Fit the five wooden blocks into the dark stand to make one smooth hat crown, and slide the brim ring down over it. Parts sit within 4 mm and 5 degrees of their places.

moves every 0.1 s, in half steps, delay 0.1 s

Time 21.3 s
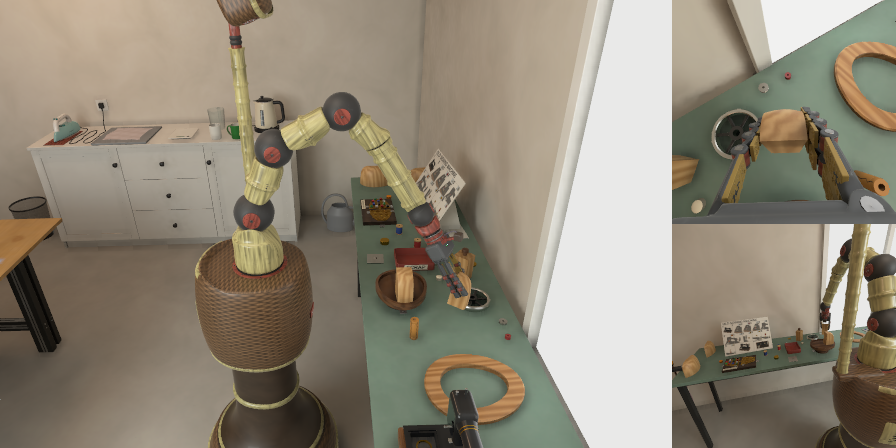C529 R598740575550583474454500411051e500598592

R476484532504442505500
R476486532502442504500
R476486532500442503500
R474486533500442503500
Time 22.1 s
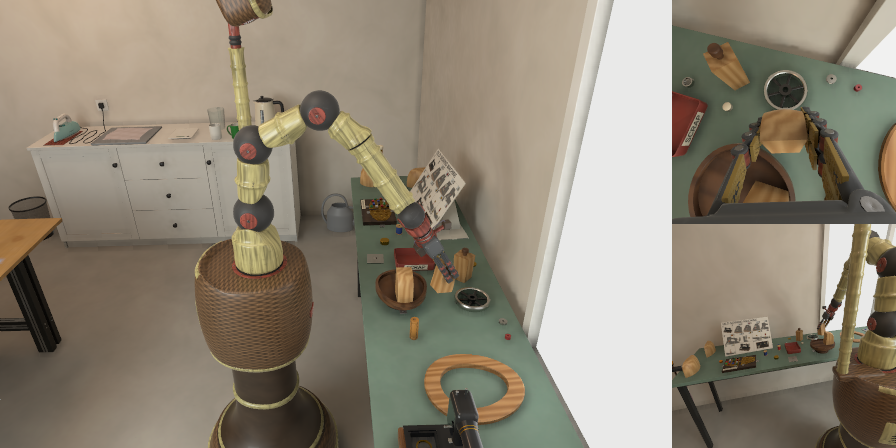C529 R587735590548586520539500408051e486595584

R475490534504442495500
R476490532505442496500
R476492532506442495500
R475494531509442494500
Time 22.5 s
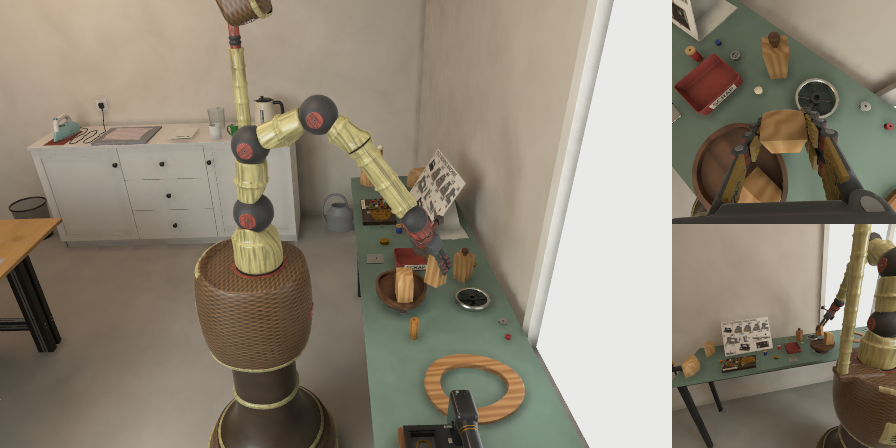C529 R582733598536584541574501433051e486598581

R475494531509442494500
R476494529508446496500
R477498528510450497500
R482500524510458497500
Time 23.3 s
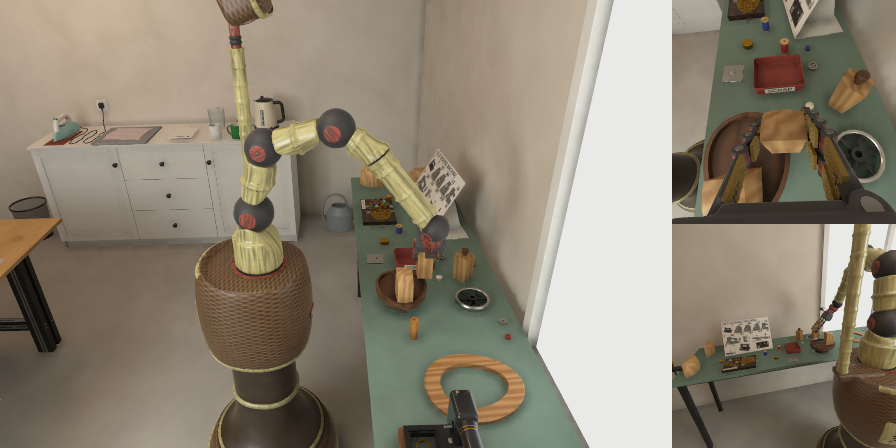C529 R573734609502576565600501497051e497606578

R496500499
hold
hold
R476496505
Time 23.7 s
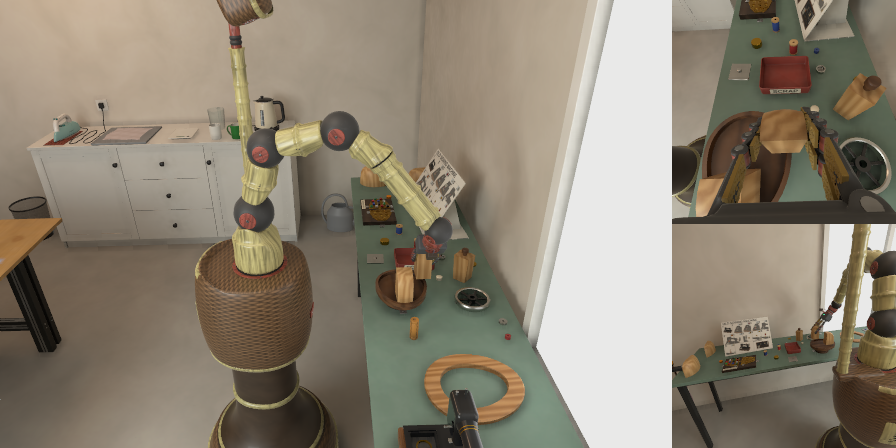C529 R572735610498576565600501502051e499608578

R453496510
R439494512
R439492512502498501500
R446496510
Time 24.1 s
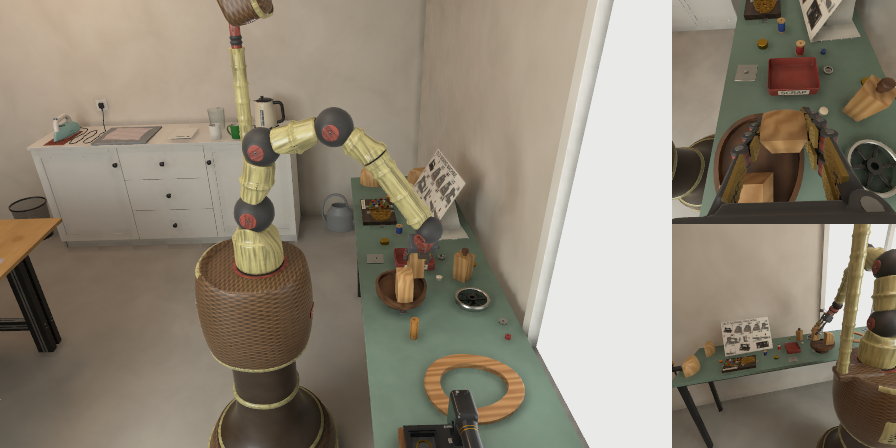C529 R564735612499576565600500502051e494605579

R454498509
R465502507
R472510504
R482518501
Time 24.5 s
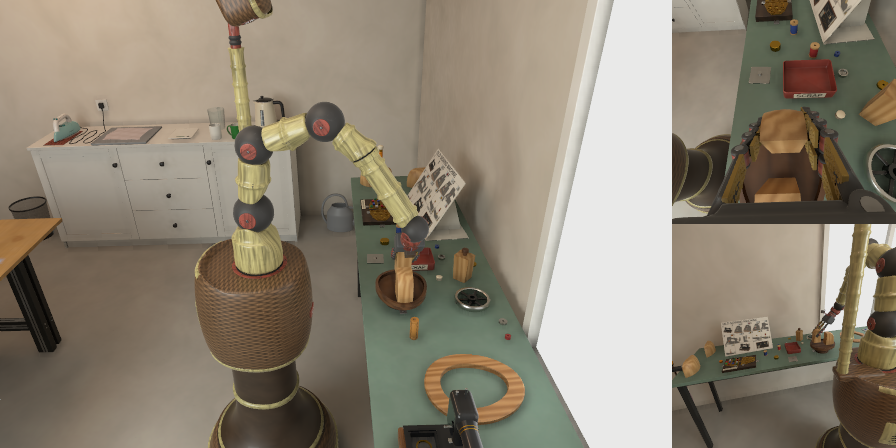C529 R554736615498575566600501503051e489602581

R493522500
R498520499
R497518500
R496514502
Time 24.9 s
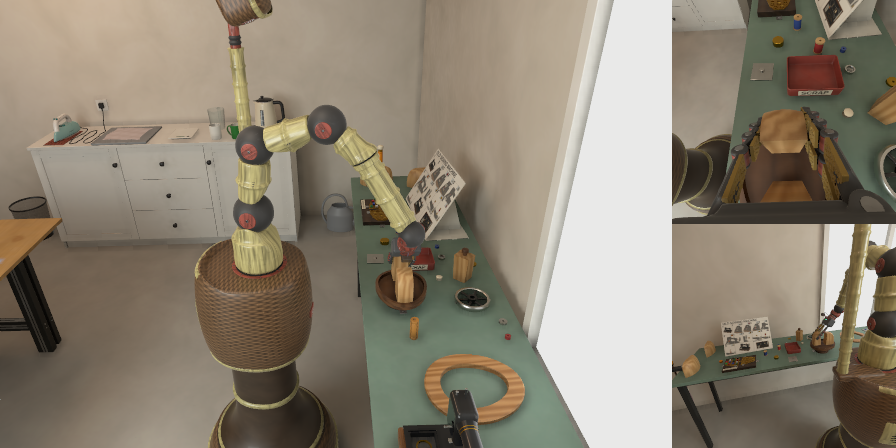C529 R552740615497575566600501503051e491604580

R498510503
R499504502
hold
hold
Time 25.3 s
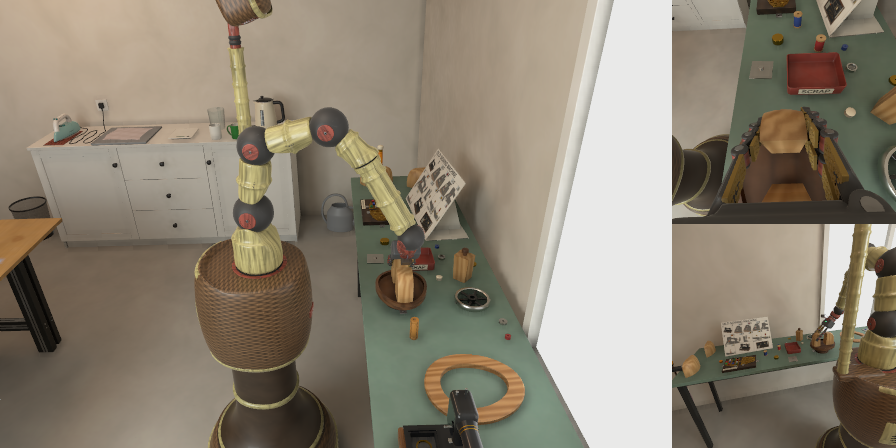C529 R552743616498575566600501503051e492606580

R497502500500500500517
Re496518499
hold
hold
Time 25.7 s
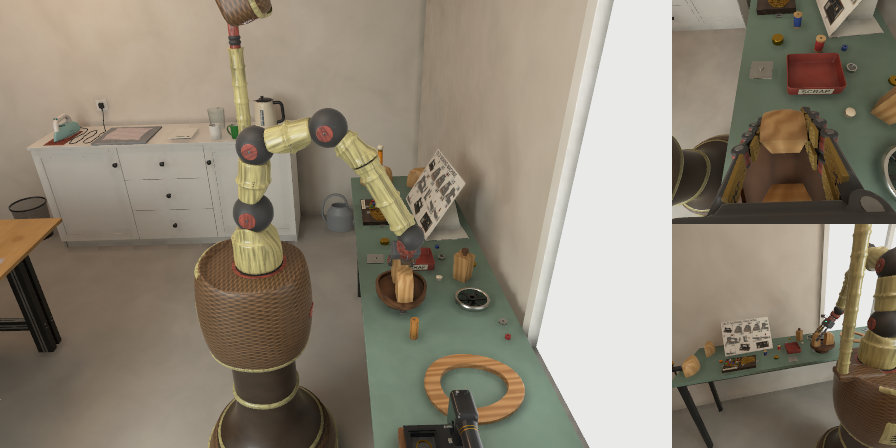C529 R552743616498575566600501503051e492606580

hold
hold
hold
hold
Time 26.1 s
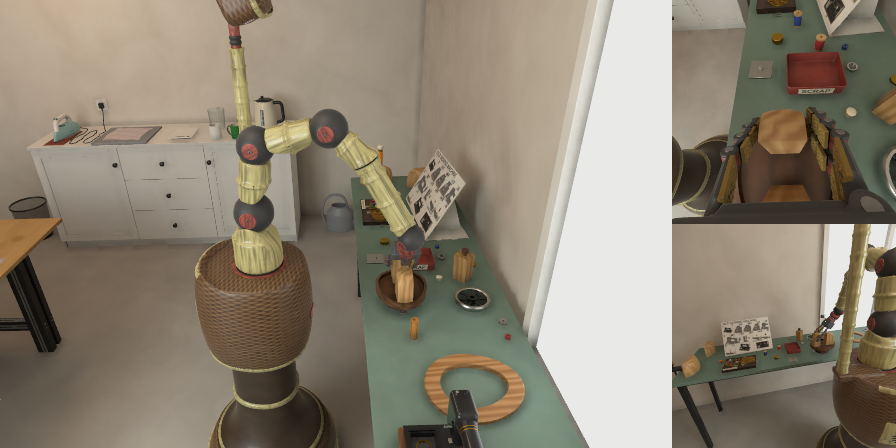C529 R552744616497575566600501503068e492607580

R497484490
R500460480
R500440470e477478491
R498436466e477478491
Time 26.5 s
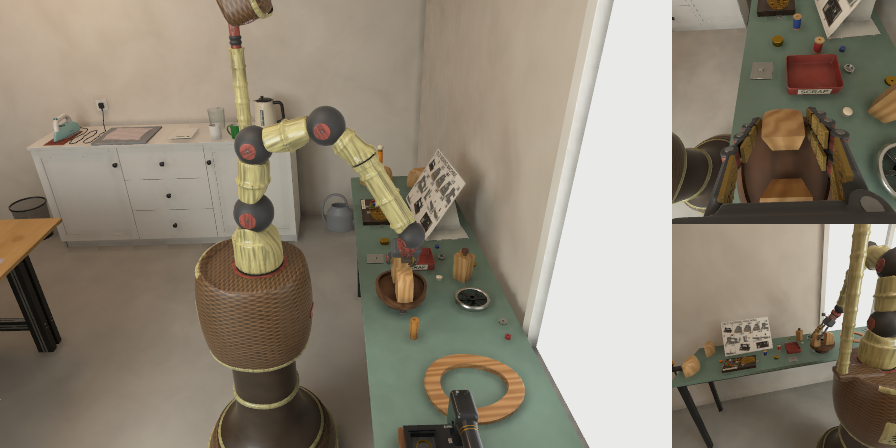C529 R553738613498575566600500503068e490605580

R498436476502502501500e474476496
R501434488500506500500
R499446522500518500520
R496464566502534501500
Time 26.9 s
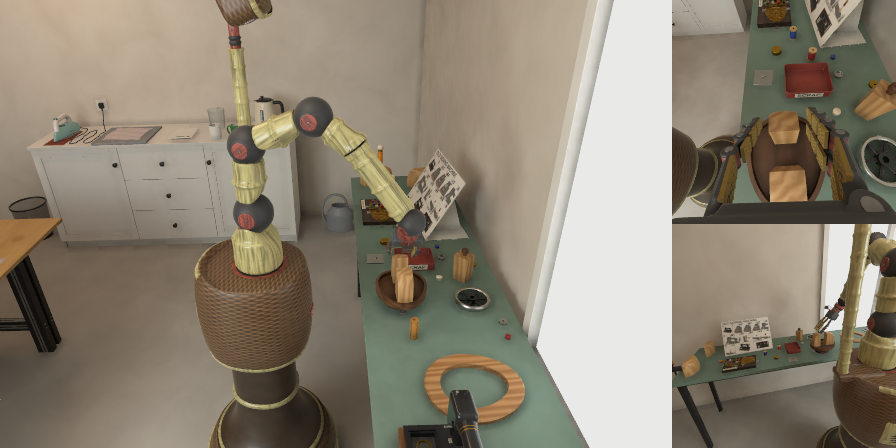C529 R553725609501575566600500499068e482598579

R492482598502546501500
R495490605500550500500
R494496602500550500500
R494500600497550500500
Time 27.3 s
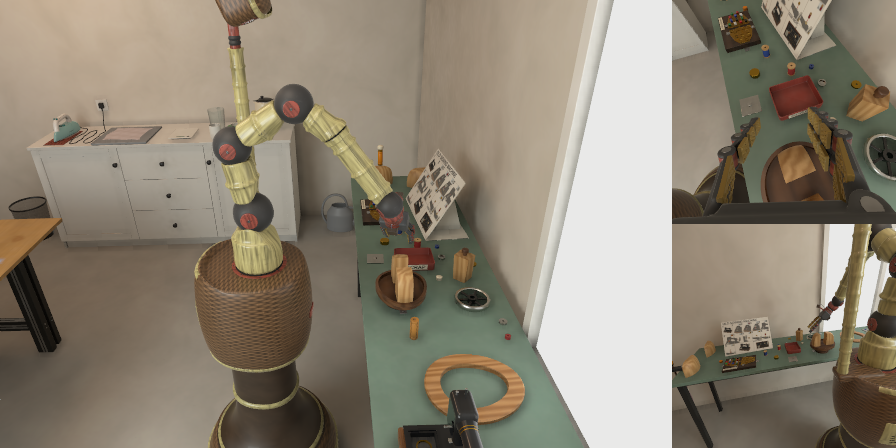C529 R552721630522575562594501466076e468591588

R494502600496552502500
R494502600495552504500
R494502600492550507500
R493504601491550509500
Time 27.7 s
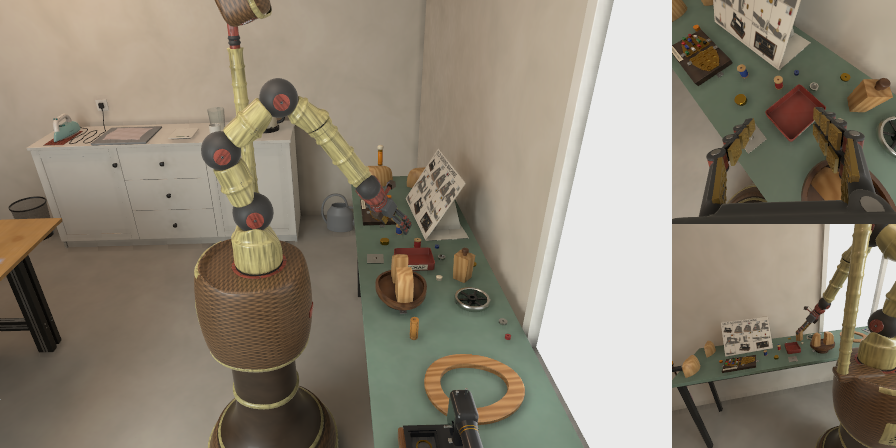C529 R551722653542578546574501433088e457589598

R493504594493546510500
R493502577495538511500
R496500564495532511500
R495500561495530511500
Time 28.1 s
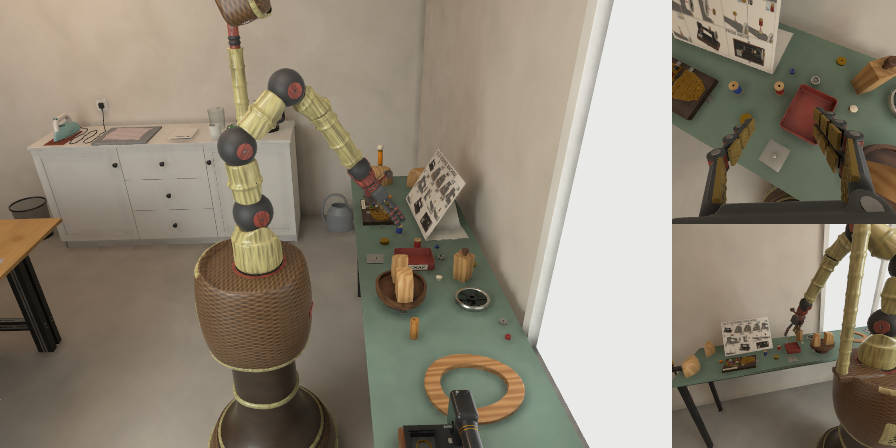C529 R550724672547584526548501412088e462585612

R494502565495530514500e537498574
R494502570495532516500e526518566
R490502575497536518500
R490504582497538520500
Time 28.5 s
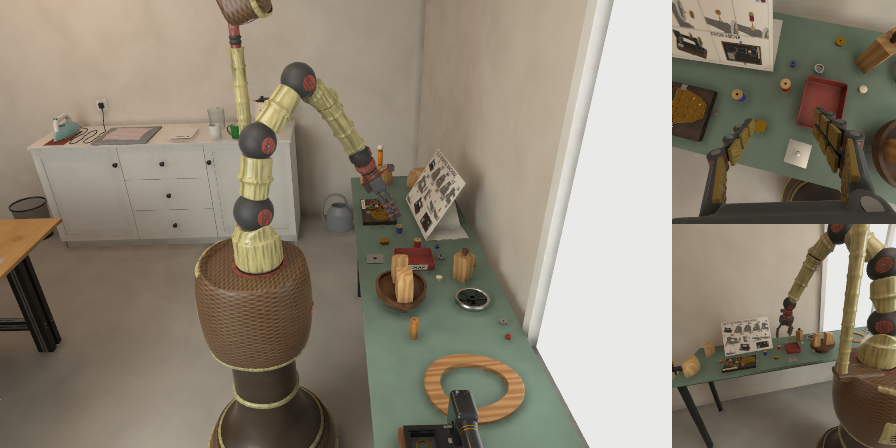C529 R549725689541591509521500402088e470585631

R491506580498538523500
R492504571500534520500
R493502557501526516500
R493498544502520514500
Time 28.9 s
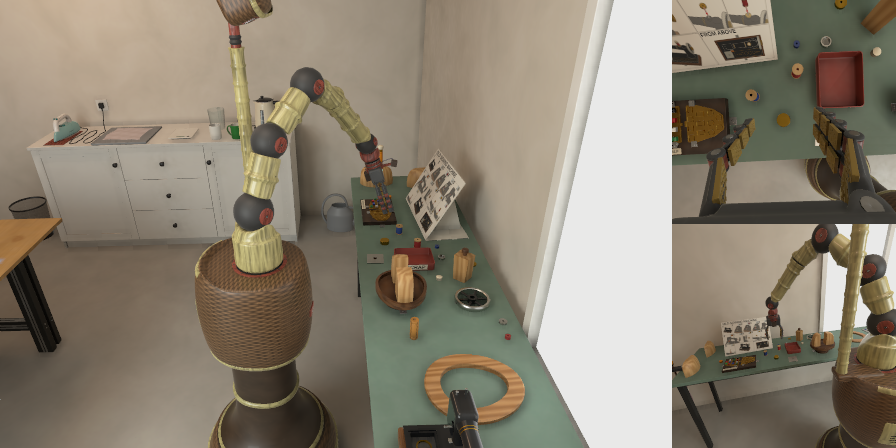C529 R548727704530596499498500400088e475590642

R495498531503516510500
R498498513
hold
hold
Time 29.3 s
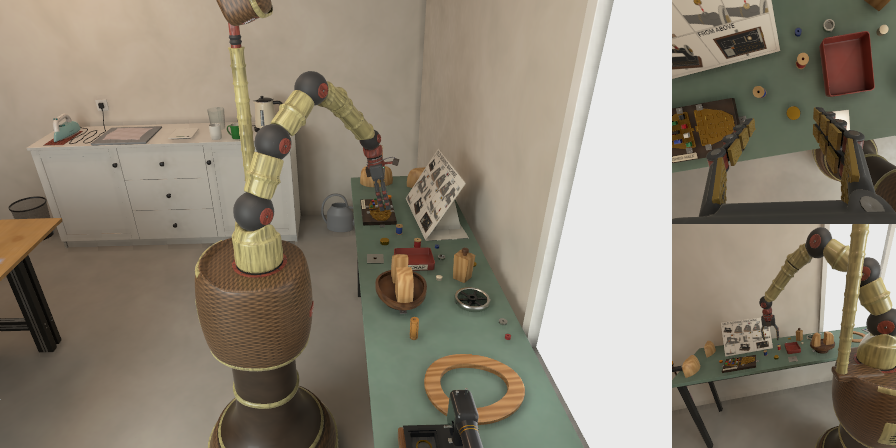C529 R548728709524597497489500401088e477594647

hold
hold
B499503500
B499507500
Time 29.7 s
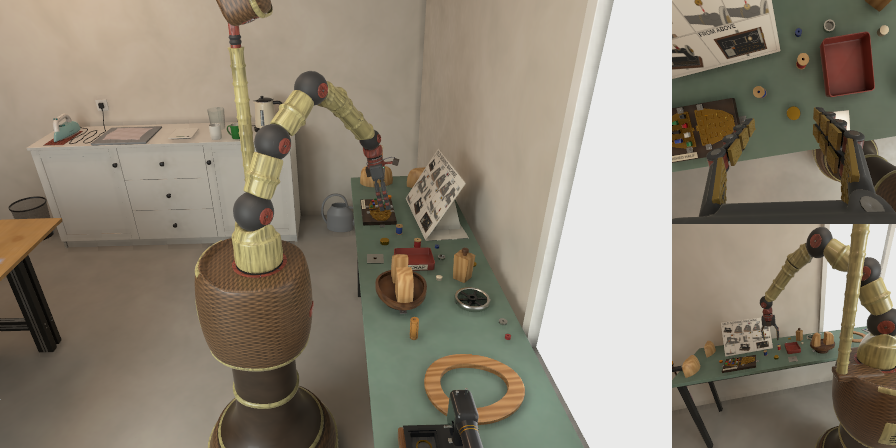C529 R548728709524597498489500401088e477594647

B499511501
B498515501
B498520501
B497524502
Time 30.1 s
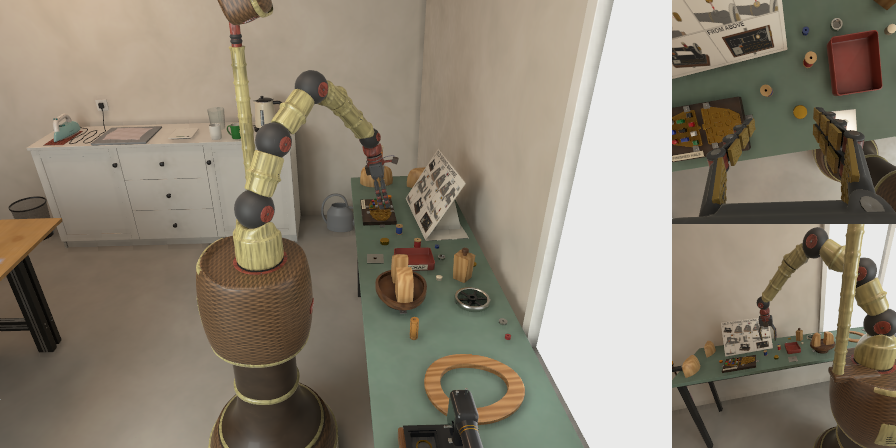C529 R548728715524597498489500401088e477594652

B497527502
B497531502
B496534502
B495537502
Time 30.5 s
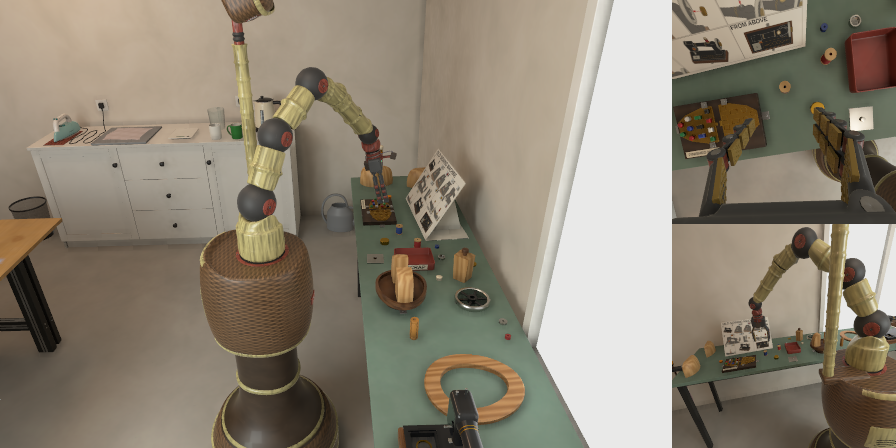C529 R547727728524597498490501401088e477594664

B495540502
B496542503
B495544503
B495546503
